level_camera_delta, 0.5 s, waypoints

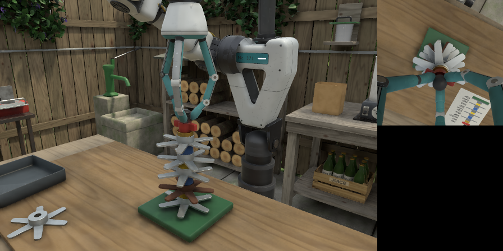R -7 144 538, 0 100 1, 70 1 -71, 15, tips 0 -15 198, 12 6 198, -12 7 198. Base. Camera 376, 0 29 96, 100 1 0

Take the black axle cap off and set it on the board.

R500476500499500500485t500515495i481491492m519488492 B500500500
